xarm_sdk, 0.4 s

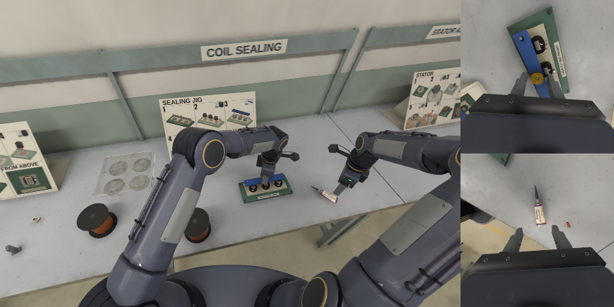R 443 -414 107, 0 0 -100, 80 -60 0, 60. L 514 -147 62, 0 1 -100, -97 23 0, 41. Base. Head 0 49. Camera 51 -2 741, 66 0 -75, 0 -100 0
right.set_servo_cartesian([443.1, -414.5, 107.2, -179.7, -0.1, 52.8])
right.set_gripper_position(467)
left.set_servo_cartesian([513.6, -147.4, 62.3, 179.8, 0.4, -103.0])
left.set_gripper_position(318)
base.move(0.0, 0.0, 0.0)
head.move(0.0, 48.8)

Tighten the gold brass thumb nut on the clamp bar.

right.set_servo_cartesian([443.1, -414.3, 107.2, -179.8, -0.1, 52.8])
left.set_servo_cartesian([513.5, -148.1, 62.2, 179.7, 0.6, -73.4])
head.move(-0.2, 48.8)
